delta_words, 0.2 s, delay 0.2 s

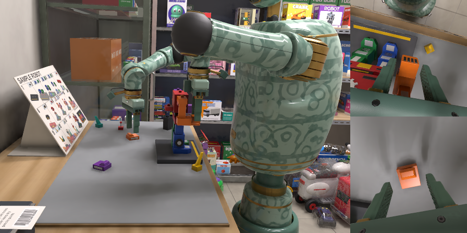R -152 359 1180, 0 100 0, -51 0 86, 58. L 79 245 970, 0 100 0, 9 0 -100, 42. Base. Camera 416, 1 25 97, 100 -5 0

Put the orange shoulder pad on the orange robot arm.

R down 13 away 1 L up 17 B500500500
